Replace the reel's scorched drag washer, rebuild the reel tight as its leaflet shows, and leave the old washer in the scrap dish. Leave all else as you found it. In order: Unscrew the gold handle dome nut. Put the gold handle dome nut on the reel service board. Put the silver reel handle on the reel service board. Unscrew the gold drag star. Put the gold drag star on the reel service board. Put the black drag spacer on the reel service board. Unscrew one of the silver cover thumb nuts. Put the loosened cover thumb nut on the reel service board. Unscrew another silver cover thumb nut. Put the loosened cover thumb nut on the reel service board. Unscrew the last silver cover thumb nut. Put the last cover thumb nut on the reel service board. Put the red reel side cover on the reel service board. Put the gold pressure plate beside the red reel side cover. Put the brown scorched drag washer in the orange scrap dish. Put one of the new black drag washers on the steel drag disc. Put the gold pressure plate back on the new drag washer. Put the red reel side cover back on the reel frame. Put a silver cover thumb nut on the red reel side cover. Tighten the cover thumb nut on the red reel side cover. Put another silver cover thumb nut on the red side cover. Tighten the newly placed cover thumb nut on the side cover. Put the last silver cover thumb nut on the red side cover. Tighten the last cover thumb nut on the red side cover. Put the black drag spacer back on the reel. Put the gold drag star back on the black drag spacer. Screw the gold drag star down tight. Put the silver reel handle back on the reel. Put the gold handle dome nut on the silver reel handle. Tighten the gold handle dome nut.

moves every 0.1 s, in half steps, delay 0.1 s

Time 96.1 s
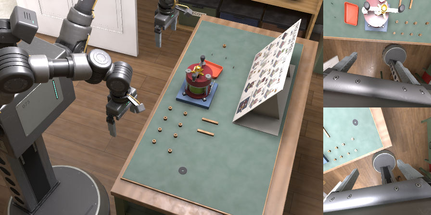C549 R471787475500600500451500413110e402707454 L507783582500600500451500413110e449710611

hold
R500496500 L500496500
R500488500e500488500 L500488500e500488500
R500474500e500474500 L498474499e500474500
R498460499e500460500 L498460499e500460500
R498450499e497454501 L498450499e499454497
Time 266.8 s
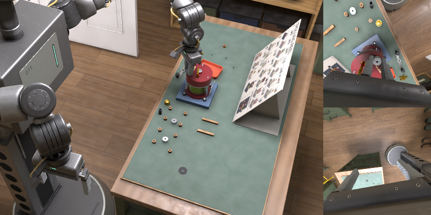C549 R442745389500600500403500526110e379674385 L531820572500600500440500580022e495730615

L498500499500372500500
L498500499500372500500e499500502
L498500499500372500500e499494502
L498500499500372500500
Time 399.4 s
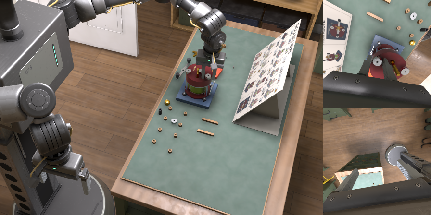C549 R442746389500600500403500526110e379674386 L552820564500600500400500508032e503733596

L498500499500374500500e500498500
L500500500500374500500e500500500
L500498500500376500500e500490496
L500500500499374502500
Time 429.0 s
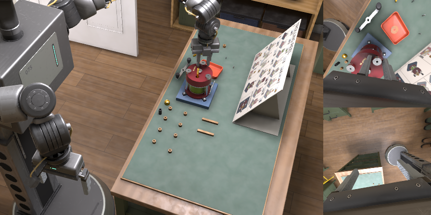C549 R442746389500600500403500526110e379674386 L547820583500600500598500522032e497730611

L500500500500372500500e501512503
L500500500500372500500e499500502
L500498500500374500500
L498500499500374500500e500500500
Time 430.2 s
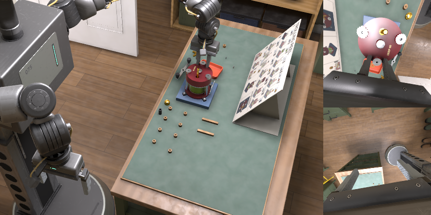C549 R442746389500600500403500526110e379674386 L547820583500600500404500530032e497733612

L500498500500374500500e502498496
L499500502500374500500
L500500500500374500500e501496498
L498500499498372499500e500498500
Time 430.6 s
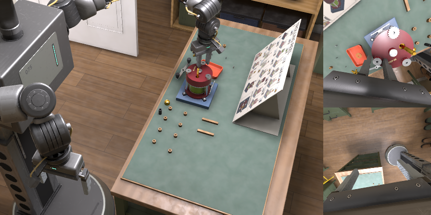C549 R442746389500600500403500526110e379674386 L547820583500600500416500446032e497733612

L500498500498372499500e497490501
L499500502500374500500
L500498500500374500500e499504502
L500500500500382500481
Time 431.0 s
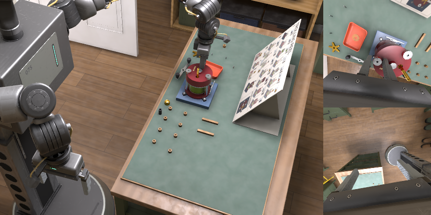C549 R442746389500600500403500526110e379674386 L547820583500600500499500400032e497733612

L500500500500422500500
hold
L498500499500494500500
hold
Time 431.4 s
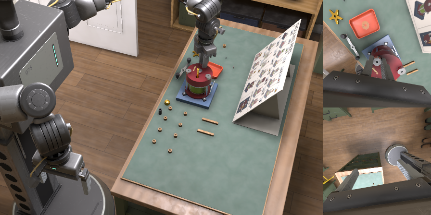C549 R442746389500600500403500526110e379674386 L547820583500600500543500410022e497734613

hold
L498500499500548500500
L498500499500598500500
L498500499500626500500e500480496
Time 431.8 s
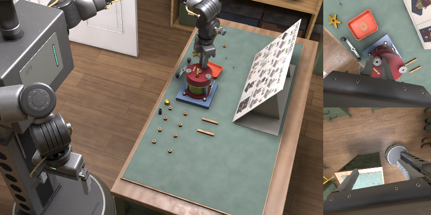C549 R442746389500600500403500526110e379674386 L547820583500600500514500401022e497734613

L498500499500626500500
L498500499500628500500
L500500500500628500500
L500500500500628500500e502482492
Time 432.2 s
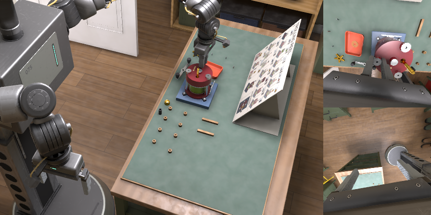C549 R442746389500600500403500526110e379674386 L547820583500600500433500426022e497730612

L500500500502626501500
L500500500502626501500e500490496
L500500500500628500500e499504502
L500500500500628500500
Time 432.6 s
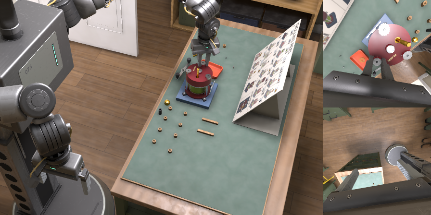C549 R442746389500600500403500526110e379674385 L547820583500600500400500492022e497728611

L500500500500628500500e500502500
L500500500500626500500
L500500500500626500500e498502504
L500500500500626500500
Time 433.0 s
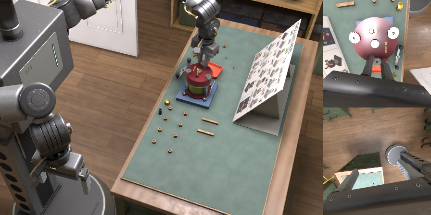C549 R442745389500600500403500526110e379674386 L547820583500600500438500579022e497728611

L500500500500628500500e498502504
L500500500500628500500
L500500500500626500500e498502504
L500500500500628500500
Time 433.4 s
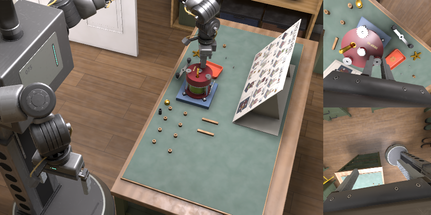C549 R442746389500600500403500526110e379674386 L547820583500600500521500598022e497728611

L500500500500626500500e499502502
L500500500500626500500
L500500500500626500500e499502502
L500500500500628500500
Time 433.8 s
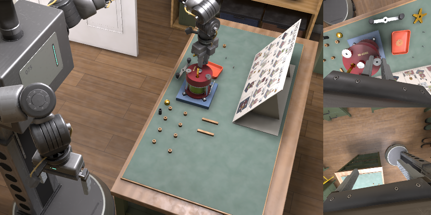C549 R442746389500600500403500526110e379674386 L547820583500600500583500556022e497728611

L500500500500626500500e498502504
L500500500500626500500
L500500500500620500511
L500500500500580500500
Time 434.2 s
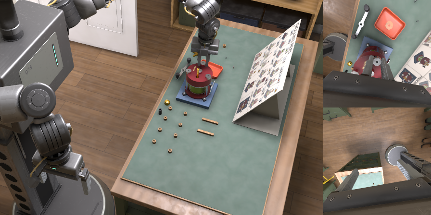C549 R442746389500600500403500526110e379674386 L547820583500600500596500473022e497728610

hold
hold
hold
hold
L498500499500452500500
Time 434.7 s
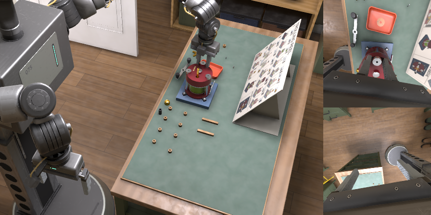C549 R442746389500600500403500526110e379674386 L547820583500600500587500451033e497726610

L498500499500404500500
L500500500500376500500
L502500501500374500500
L500500500500374500500
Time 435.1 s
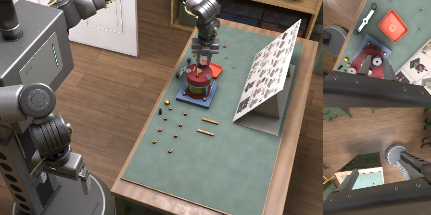C549 R442746389500600500403500526110e379674386 L547820583500600500597500522033e497730611

L500500500500374500500
L500498500500374500500e500512504
L500500500500372500500e498502504
L498500499500372500500
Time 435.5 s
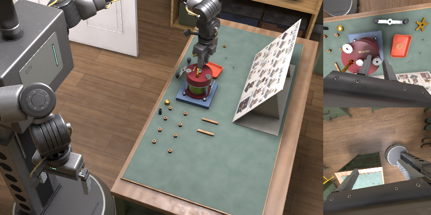C549 R442745389500600500404500526110e379674386 L547820583500600500555500583033e497733612

L498500499500372500500e500500500
L500498500500374500500
L500500500500374500500e502496496
L499502502500374500500
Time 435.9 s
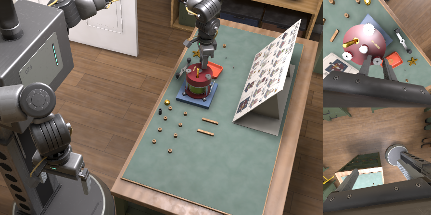C549 R442746389500600500404500526110e379674386 L547820583500600500471500596033e497733612

L500500500500374500500e501496498
L498500499500372500500e501498498
L500498500500372500500e502498496
L500500500500374500500e501500498
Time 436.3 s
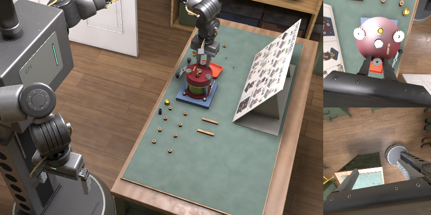C549 R442746389500600500403500526110e379674385 L547820583500600500408500540033e497733612

L500498500500374500500e501500498
L498500499500374500500e502498496
L499500502500374500500
L500500500500372500500e500498500
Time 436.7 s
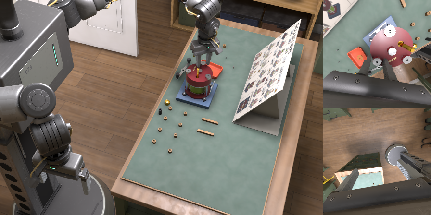C549 R442746389500600500403500526110e379674386 L547820583500600500410500456033e497733612

L500500500500372500500
L500498500500372500500e498490499
L499500502500372500500
L500498500498374499500e498502504
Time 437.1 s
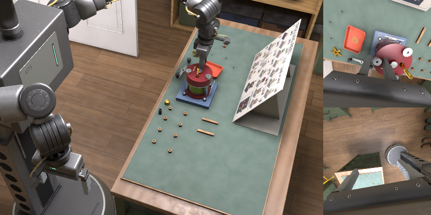C549 R442746389500600500403500526110e379674386 L547820583500600501488501401033e497733612

L498500499498382499480
L500500500500422500500
L500502500500466500500
hold
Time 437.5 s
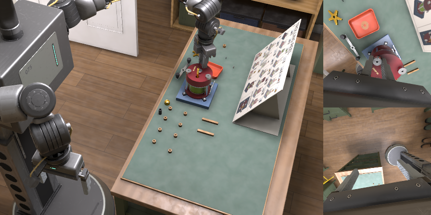C549 R442746389500600500403500526110e379674386 L547820583500600500542500409023e497734613

L500500500500500500500
hold
hold
L500500500500548500500
L500500500500598500500
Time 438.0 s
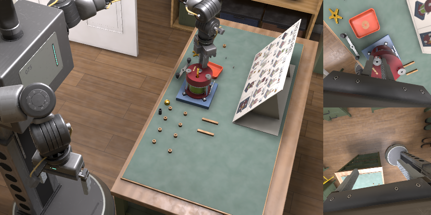C549 R442746389500600500403500526110e379674386 L547820583500600500541500409022e497735613

L500500500500624500500e501480494
L500500500500626500500
L500500500500626500500
L500500500500626500500
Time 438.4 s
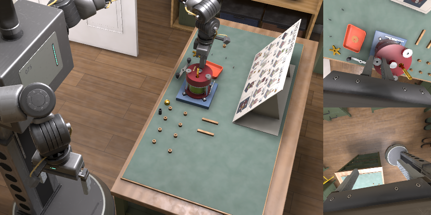C549 R442746389500600500403500526110e379674386 L547820583500600500460500408022e497732612

L500500500500626500500e499478493
L500500500500626500500e500488496
L500500500500626500500
L500500500500628500500e500500500
